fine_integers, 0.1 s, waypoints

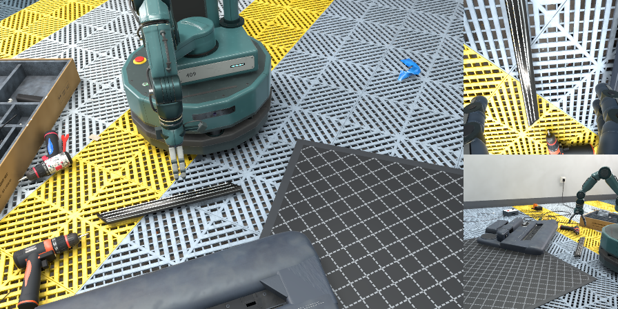R 453 -153 223, 3 -5 -100, 100 -3 3, 106, tips 0 -64 122, 10 63 123, -10 63 123. Camera 1349 -188 1049, -72 15 -68, 26 96 -6
45265,-15257,22337,22177,21439,-249,10590,0,-6418,12178,967,6258,12294,-967,6261,12300

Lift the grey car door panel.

49345,-11184,22267,22078,20425,-403,10565,0,-6407,12184,967,6250,12301,-967,6252,12307
